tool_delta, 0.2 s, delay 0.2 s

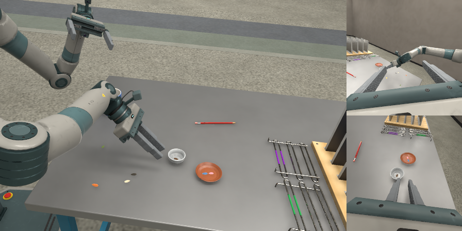R -10 640 684, 68 73 -11, -16 0 -99, 28. L -272 400 998, 37 9 -92, -84 -38 -38, 128. Camera 703, 3 58 81, 100 -6 0

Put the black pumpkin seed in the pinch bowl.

R436556457518514483500 L500500500500500500500
